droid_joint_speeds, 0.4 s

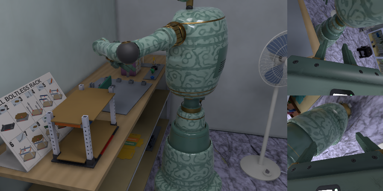R joints 23 -6 117 65 124 98 46, 77 -342 599, 0 49 -87, 1 -87 -49, 110. L joints 74 87 -78 122 -81 103 -103, 255 288 1085, -42 -59 -69, -91 29 30, 40. Torso joints 396. Base. Camera -496 1437 1566, 46 -78 -42, -87 -50 -2

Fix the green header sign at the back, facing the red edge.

[0.00, 0.00, 0.00, 0.00, 0.00, 0.00, 0.00, 0.00, 0.35, -0.43, 0.09, -0.04, -1.03, 0.35, 0.06, 0.63, 0.000, 0.000, 0.000, 0.000]
